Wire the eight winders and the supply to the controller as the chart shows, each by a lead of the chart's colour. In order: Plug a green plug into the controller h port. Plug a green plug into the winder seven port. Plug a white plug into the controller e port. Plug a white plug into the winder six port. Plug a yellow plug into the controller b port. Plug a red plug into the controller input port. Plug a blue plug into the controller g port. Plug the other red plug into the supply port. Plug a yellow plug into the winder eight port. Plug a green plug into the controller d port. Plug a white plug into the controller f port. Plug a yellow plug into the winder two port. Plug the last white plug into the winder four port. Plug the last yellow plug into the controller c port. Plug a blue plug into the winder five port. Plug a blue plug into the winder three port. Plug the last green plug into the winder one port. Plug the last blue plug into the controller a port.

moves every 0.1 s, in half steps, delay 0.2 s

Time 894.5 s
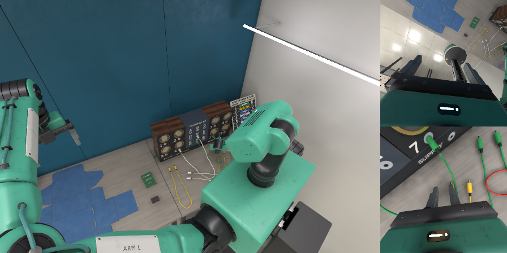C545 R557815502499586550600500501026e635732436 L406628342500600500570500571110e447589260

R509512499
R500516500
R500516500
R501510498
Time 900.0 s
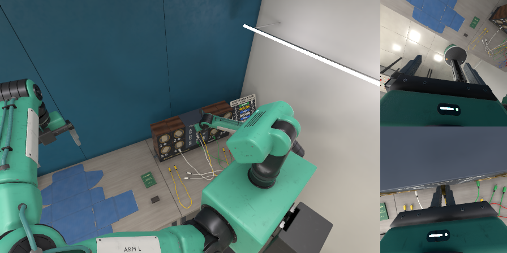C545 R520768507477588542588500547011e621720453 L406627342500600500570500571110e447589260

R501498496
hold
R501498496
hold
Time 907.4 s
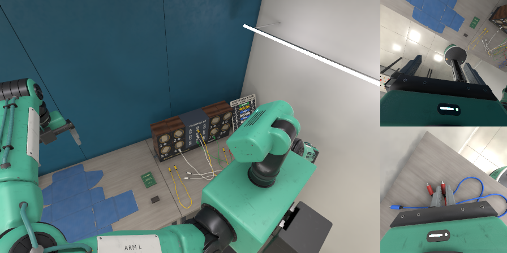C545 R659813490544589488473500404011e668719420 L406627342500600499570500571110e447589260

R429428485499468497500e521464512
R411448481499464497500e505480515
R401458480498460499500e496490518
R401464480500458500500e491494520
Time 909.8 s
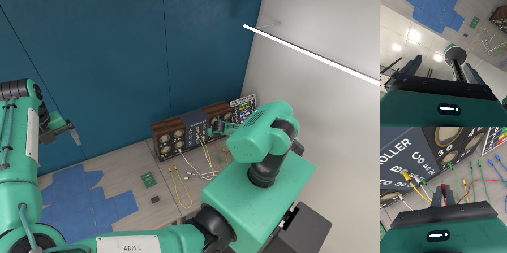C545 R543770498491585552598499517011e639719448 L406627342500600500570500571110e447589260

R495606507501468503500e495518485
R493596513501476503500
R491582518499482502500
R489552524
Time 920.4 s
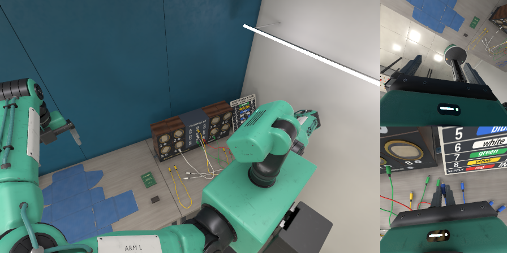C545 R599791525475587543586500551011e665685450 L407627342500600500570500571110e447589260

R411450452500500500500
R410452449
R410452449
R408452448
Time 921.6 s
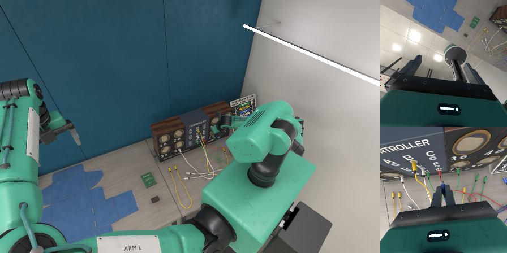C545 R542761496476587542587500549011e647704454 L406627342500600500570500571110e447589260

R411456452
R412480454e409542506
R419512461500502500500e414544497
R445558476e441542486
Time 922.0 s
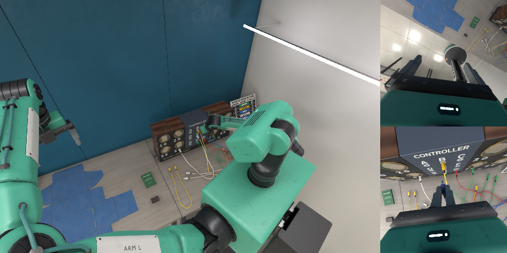C545 R523753487476587543587500549011e629714456 L406627342500600500570500571110e447589260

R475592493e472538477
R494610504499500502500e490536475
R499612508e490534473
R501612509e486534474
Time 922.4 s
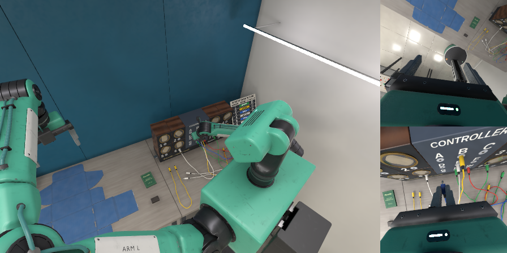C545 R515770485477588543588500548011e621722452 L406628342500600500570500571110e447589260

R499610510e482532474
R495600513
R491580520
R491552526
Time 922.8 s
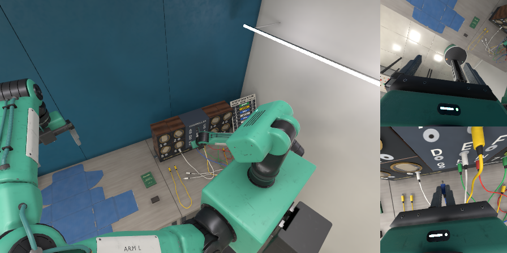C545 R514792487477588542588500548011e618729447 L406627342500600500570500571110e447589260

R489522526
R494502517500502500500
hold
hold
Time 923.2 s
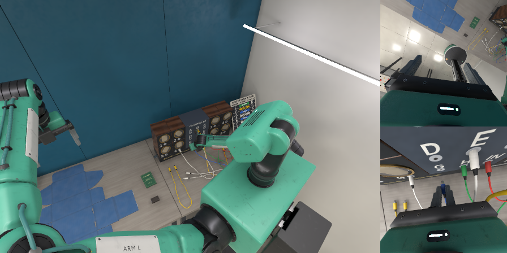C545 R511800492477588542588500547011e613730446 L406627342500600500570500571110e447589260

hold
hold
hold
R504500501
hold
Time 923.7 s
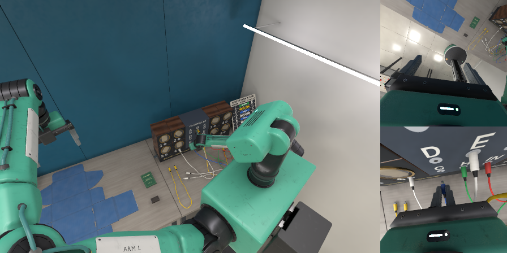C545 R512799492477588543588500547011e613730446 L406627342500600500570500571110e447589260

R504500499
hold
hold
hold
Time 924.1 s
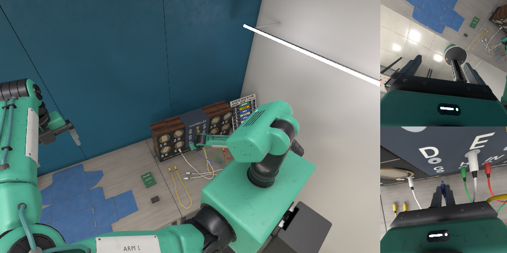C545 R512800492477588542588500547011e613730446 L406628342500600500570500571110e447589260

R492498510
R484500520502500501500
R483498524
R489498519
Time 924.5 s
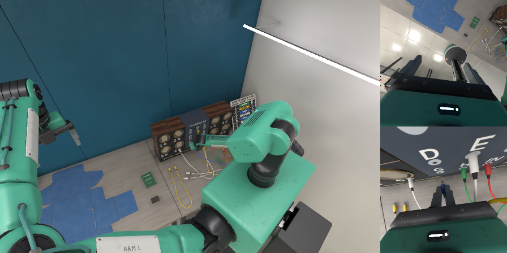C545 R510800494477587543588500547011e611730446 L406627342500600500570500571110e447589260

R490496516
R493498513
R495498513
R493498514
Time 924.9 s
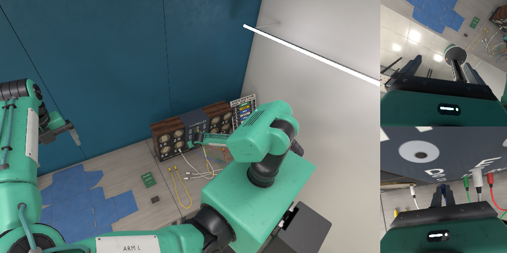C545 R508800498477587543588500547011e608730447 L406627342500600500570500571110e447589260

R492498516
R491498518
R491498518
hold
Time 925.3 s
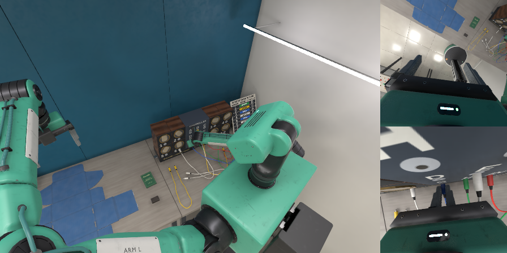C545 R508800499478588542588500547011e606730447 L407627341500600500570500571110e447589260

R497498508503500503500
R499498502
R503498499
R503498497
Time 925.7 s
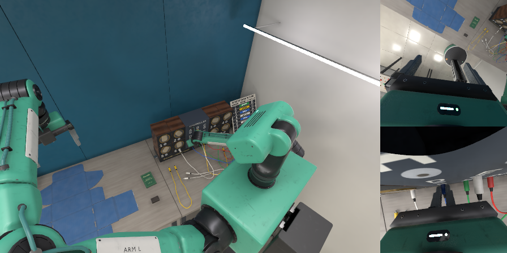C545 R507800500478588543588500547011e606730447 L406627342500600500570500571110e447589260

hold
hold
hold
hold
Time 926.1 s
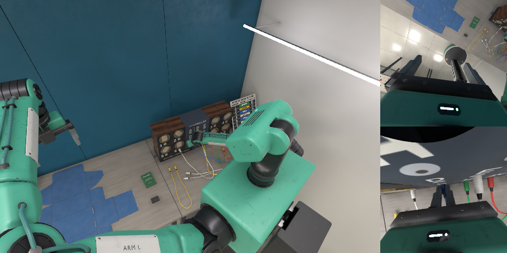C545 R507800500477587543588500547011e607730447 L406627342500600500570500571110e447589260

hold
hold
R503498497500500500515
hold
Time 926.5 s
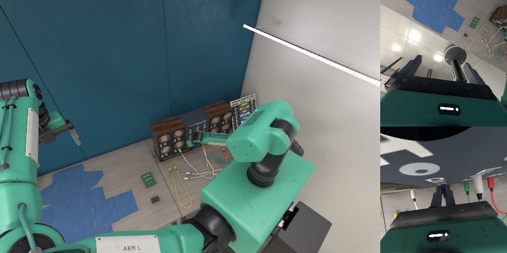C545 R507800500477587543588500547011e607730447 L406627342500600500570500571110e447589260

hold
hold
R504486495
R508466484e515488512
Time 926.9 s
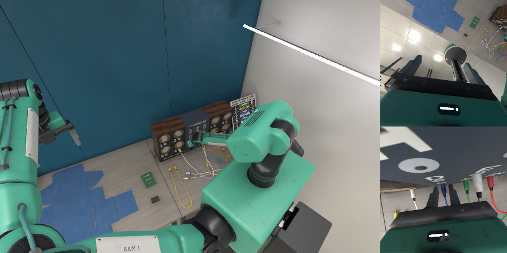C545 R508800499477587543588500547026e607730447 L406627342500600500570500571110e447589260

R516442474500506500500
R523420464500514500500
R527408459500524500500
R528402457500530500500
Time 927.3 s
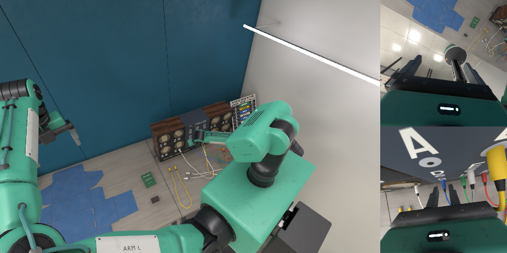C545 R510789495479587544590500543026e612728449 L406627342500600500570500571110e447589260

R528404457500536500500
R529404459500542500500e490498503
R541414462500546500500e491498501
R564430470501548498500
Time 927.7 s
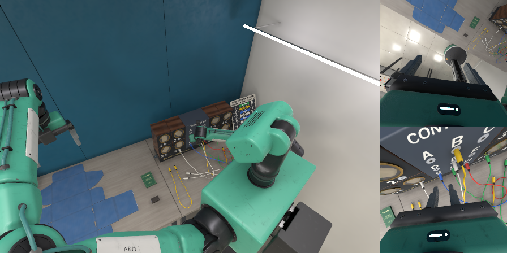C545 R516770486490587548598501520026e615727449 L406627342500600500570500571110e447589260

R589464483501552498500
R604498501500556500500
R609526511500556500500
R608538517501558498500
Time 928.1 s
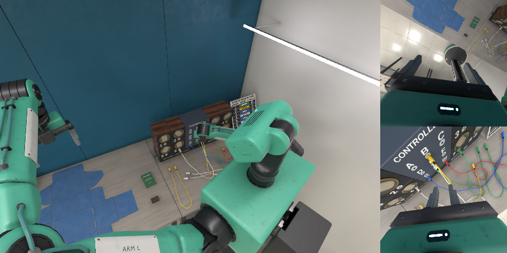C545 R532761482507587549599501484026e620728447 L406628342500600500570500571110e447589260

R607540517501560498500e542508479
R607540517501560498500
R605538514501558498500
R603538513500558500500
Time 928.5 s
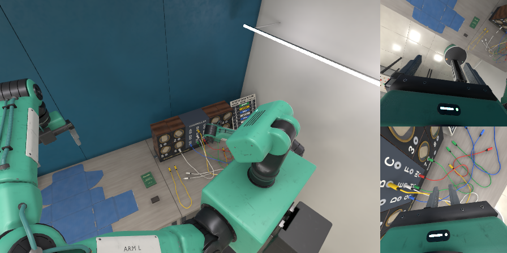C545 R554770485527587541584501445026e630730442 L406628342500600500570500571110e447589260

R603538513500560500500
R603538513501558498500
R602540513501556498500e530504477
R601538515500556500500e529502478
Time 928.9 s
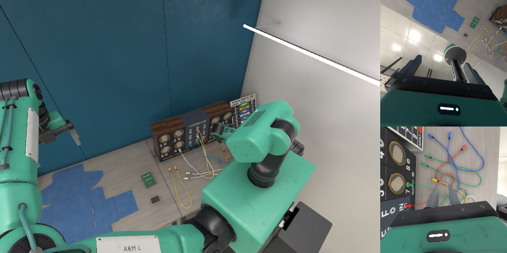C545 R575778488542587526554500416026e638732435 L406627342500600500570500571110e447589260

R599536514500554500500e526502480
R600538512501550498500
R600538512501548498500
R597536513500546500500
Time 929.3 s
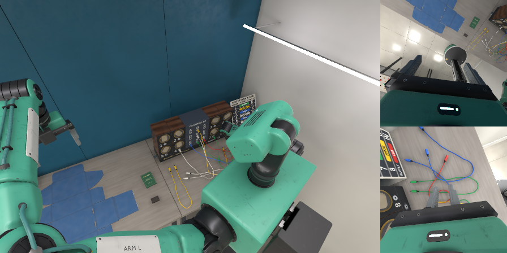C545 R596787490549587508517500402026e644732430 L406627342500600500570500571110e447589260

R595538513500542500500
R595540514501538498500
R585548511501534498500e509498493
R567556509502528501500
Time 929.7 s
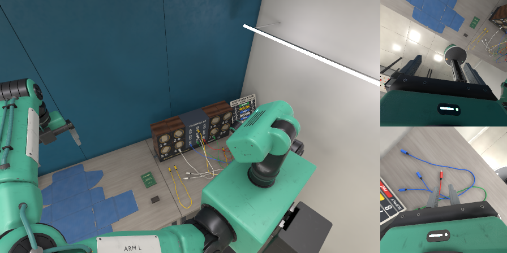C545 R616795493549587492486499401026e648733426 L406627342500600500570500571110e447589260

R545554505502520501500
R519542500501510498500
R504524499501504498500
R498510499
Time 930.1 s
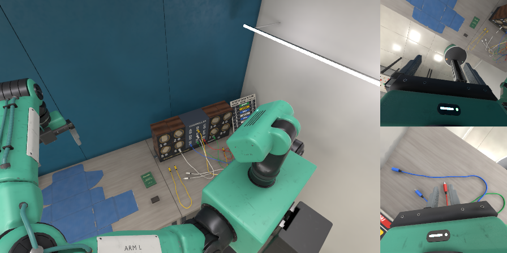C545 R626806494548587485471499404026e646734425 L407627342500600500570500571110e447589260

hold
R501498498
hold
hold
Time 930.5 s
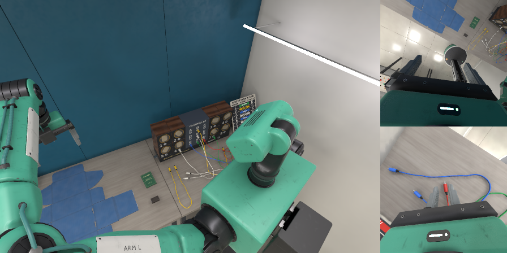C545 R626808494548586485470499405026e645734425 L406627342500600500570500571110e447589260

hold
R499498497
hold
hold
hold
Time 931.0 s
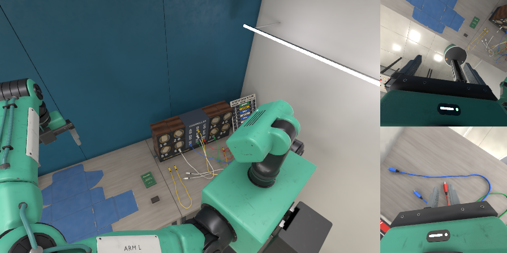C545 R626808494548586485470500405026e646734425 L406627342500600500570500571110e447589260

R503514497502500505500
R506532496504500508500
R506544494504500508500
R503542497504500508500
R501534498
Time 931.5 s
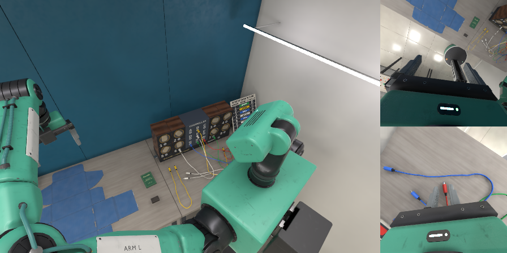C545 R626813493545588486470500405026e645736423 L406627342500600500570500571110e447589260

R500522500
hold
R501502498
hold
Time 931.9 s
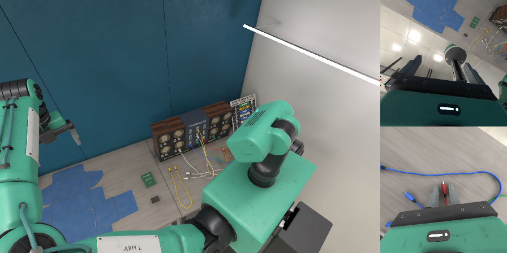C545 R626819493543589487470500405026e643737423 L406627342500600500570500571110e447589260

hold
R501498498500500500474
R501500498
hold
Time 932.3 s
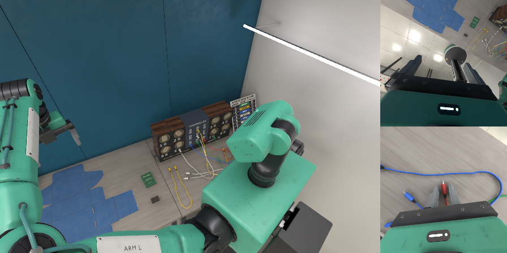C545 R626819493543589487470500405020e643737423 L406627342500600500570500571110e447589260

hold
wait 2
R501474498500498500500
R500446500500490500500e528482504
R492420506500470500500e546468508
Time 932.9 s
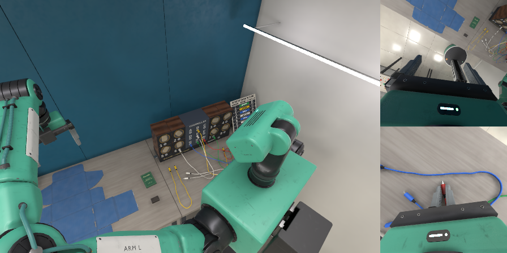C545 R626819493543589487470500404011e644737423 L406627342500600500570500571110e447589260

R480410510498450499500e551460512
R460418518498436499500e538462520
R443440522498432499500e520468528
R434464525501432498500e505476529
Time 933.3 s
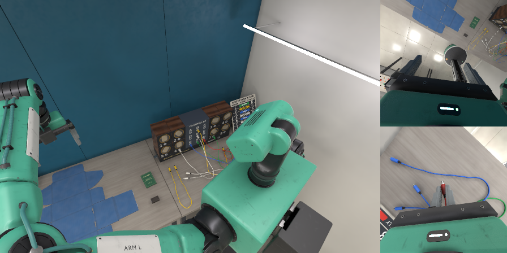C545 R623803495545589498496500400011e654729424 L407627342500600500570500571110e447589260

R431476528500432500500e498478529
R431482527500432500500e497480527
R434484525500434500500e500480525
R435486522500432500500
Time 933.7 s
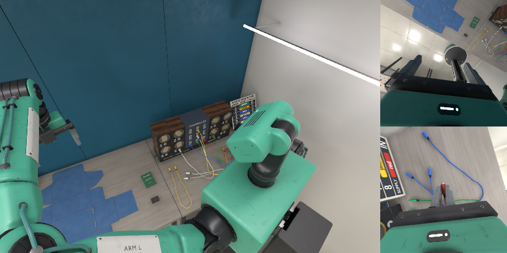C545 R610795501542589520544500410011e655724430 L406627342500600499570500571110e447589260

R434484523499432502500
R434484523501432503500
R433486523502432501500
R433488523502432501500
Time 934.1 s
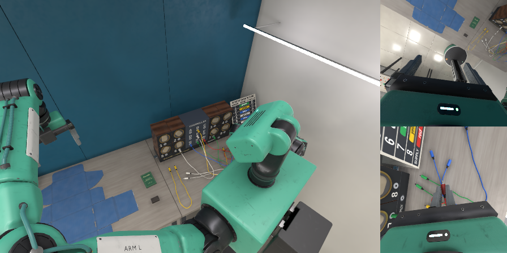C545 R596793507528589537581499441011e655720435 L406627342500600500570500571110e447589260

R433494523500432500500
R436512524499432502500e487484525
R441534524499432502500e482492521
R457560521501432503500e482500515
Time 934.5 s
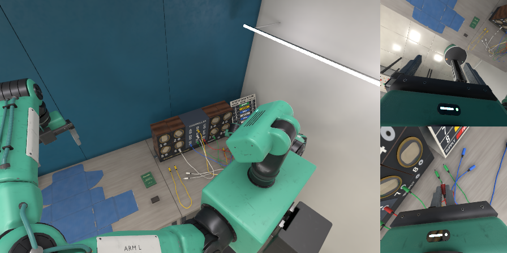C545 R582791512507588546599499487011e654716440 L406627342500600500570500571110e447589260

R471578517501434503500
R481584519501442503500
R483576524499456502500
R484548526500476500500
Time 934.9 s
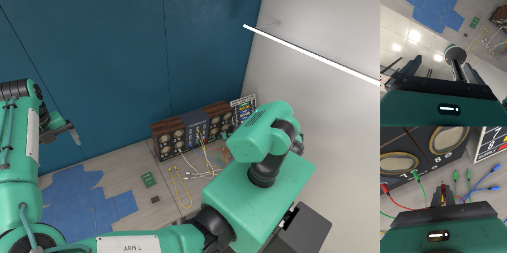C545 R573805517484588545594500534011e649717442 L406627342500600500570500571110e447589260

R484520526
R490504516
hold
hold
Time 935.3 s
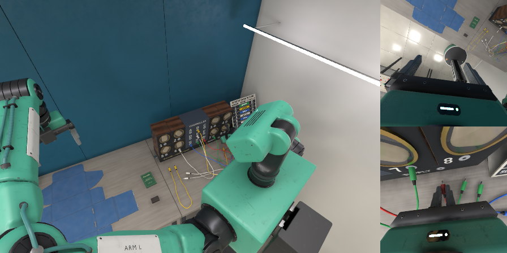C545 R570814523477588542588500548011e642720444 L406627342500600500570500571110e447589260

hold
hold
hold
R493498508
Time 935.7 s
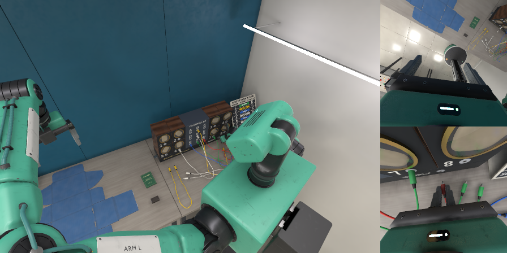C545 R570814523477588542588500548011e642720444 L407627342500600500570500571110e447589260

R487496519
R486496523
R490496522
R492498516
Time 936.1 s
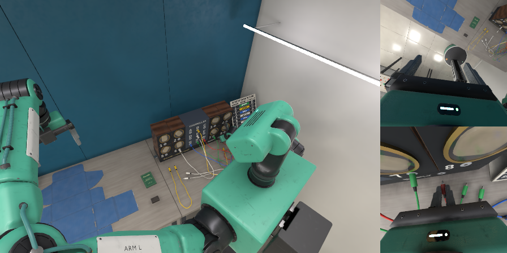C545 R568814526477588542588500548011e639721446 L406627342500600500570500571110e447589260

R491498514
R494498511
R493498514
R492498516
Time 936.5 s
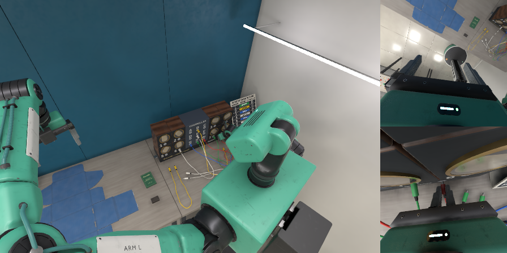C545 R566814529478588541588500548011e636722447 L407627342500600500570500571110e447589260

R491498518
hold
R493496513
R498496506
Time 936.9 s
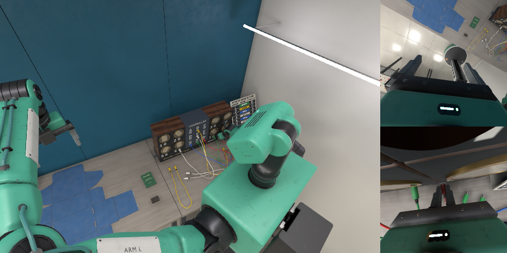C545 R565814531478589541588500548011e634722447 L406627342500600500570500571110e447589260

R499496502
R501498498
R501498496
hold
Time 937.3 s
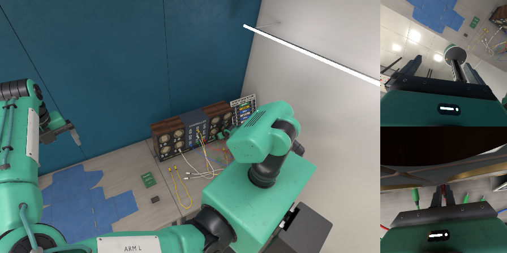C545 R565814531478588541588500548011e635722447 L406627342500600500570500571110e447589260

R501498496
hold
hold
R501496496500500500515
hold
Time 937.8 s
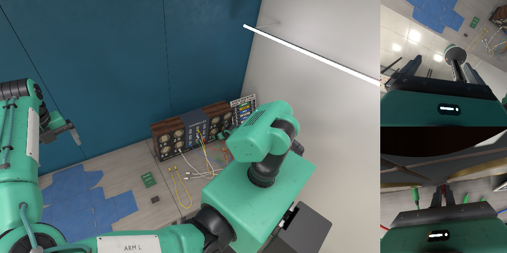C545 R565814531477588542588500548011e635722447 L406627342500600500570500571110e447589260

hold
hold
R505488493
R510468482
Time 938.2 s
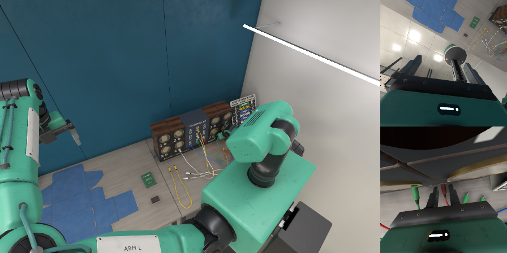C545 R566813530478588542588500548026e635722447 L406627342500600500570500571110e447589260

R517442470502504501500
R524420457502512501500
R527406448502518501500
R526406444501524503500e565446496
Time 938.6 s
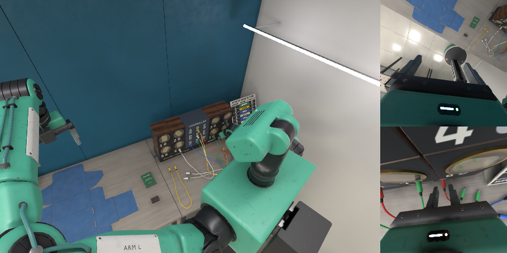C545 R569803525479588543590500544026e646716446 L406627342500600500570500571110e447589260

R520422437501526503500
R511446427502524501500
R504476436502516501500
R500502458500508500500
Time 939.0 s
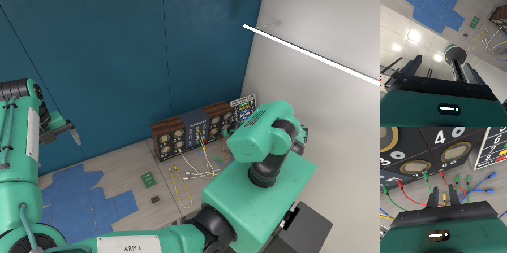C545 R573787512486587548596500529026e658707444 L407627342500600500570500571110e447589260

R500514481500504500500
hold
R501502496
hold
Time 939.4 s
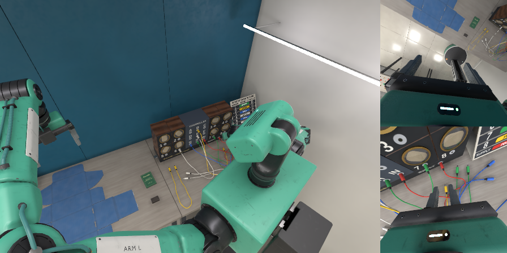C545 R572788507488586549597500524026e659709442 L406627342500600500570500571110e447589260

hold
R501498498
R501500498
R500512500498502499500
R499524502496502499500
R499532502496502499500
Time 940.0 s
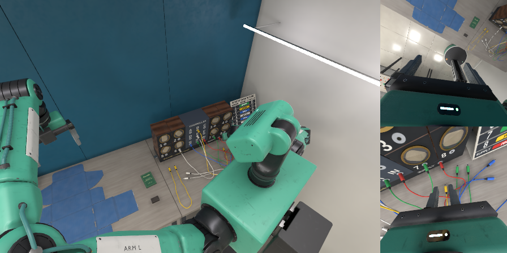C545 R572789507488587549597500524026e658709442 L406627342500600500570500571110e447589260

R499536502498502499500
R500552500
R503570499
R503576497
